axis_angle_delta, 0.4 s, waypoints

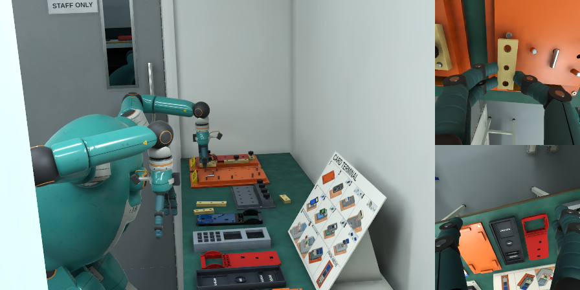R 325 -369 171, 0 1 -100, 0 100 1, 126, tips 0 -75 146, 12 74 147, -12 74 147. L 298 529 60, 1 6 -100, 19 -98 -5, 17, tips 0 15 143, 12 -19 146, -12 -19 146. Base. Camera 640 -1674 720, -12 96 -25, 99 12 -4

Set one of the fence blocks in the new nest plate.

right position: 0.1 0.1 0.0; rotation: -0.68 0.73 0.10 0.1
left position: -0.1 0.1 -2.0; rotation: -0.50 0.86 0.11 0.4; gripper: 0.2; thumb: 0.0 -3.1 -1.8; index: 0.0 3.0 -1.4; middle: 0.0 2.9 -1.3
base: 0.0 0.0 0.0
